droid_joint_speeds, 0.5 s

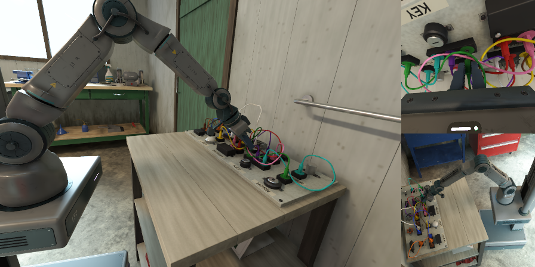R joints -12 33 -9 97 -3 10 10, 735 52 74, 65 -1 -76, 2 100 0, 11. Torso joints 386. Base. Camera 386 -521 318, 24 92 -31, 97 -23 7

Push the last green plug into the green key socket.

[0.01, 0.03, 0.00, 0.00, 0.00, -0.03, 0.00, 1.00, 0.000, 0.000, 0.000, 0.000]
